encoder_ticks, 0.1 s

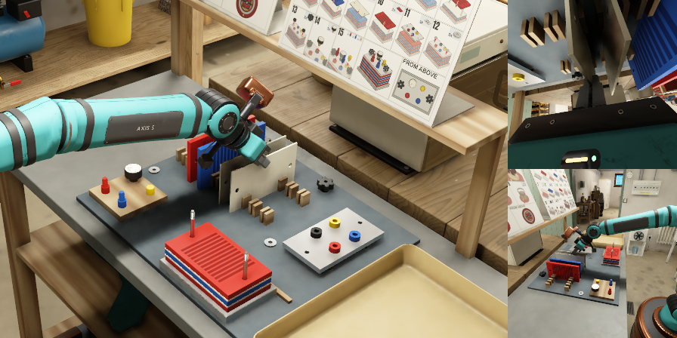R joints 3 2 104 0 34 0, 812 -44 114, 64 -4 -77, 6 100 0, 3. Base. Camera -331 -1087 1146, 60 56 -56, 71 -71 5
2086,2070,3228,2046,2436,2048,3,0,0,2048

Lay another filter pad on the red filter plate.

2086,2069,3222,2048,2443,2046,0,0,0,2048
